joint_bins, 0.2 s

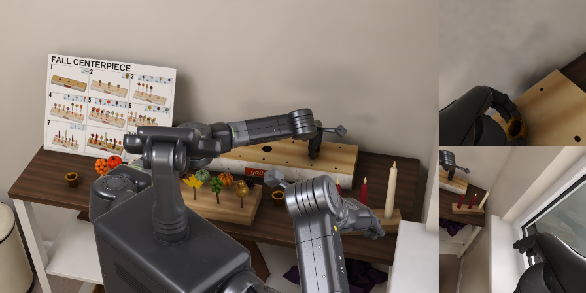R joints 46 127 23 131 136 -85 45, 188 -263 459, 0 0 -100, 100 0 0, 96, tips 15 -12 123, 21 106 124, 4 106 125, -13 107 122, -28 104 102. L joints 78 19 -80 46 38 -64 68, 719 242 73, 8 5 -100, -86 -51 -9, 28, tips 16 -23 124, 24 -67 125, 7 -65 125, -10 -43 56, -22 -42 51. Torso joints 287. Base. Camera -560 -802 1446, 51 58 -63, 72 -69 -6

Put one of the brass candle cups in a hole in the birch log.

128 128 128 128 128 128 128 255 128 128 128 128 128 128 128 128 128 128 128 128 128 128 128 128 128 128 128 128 128 128 146 128 137 128 128 121 128 128 120 128 128 130 131 128 130 132 128 128 128 128
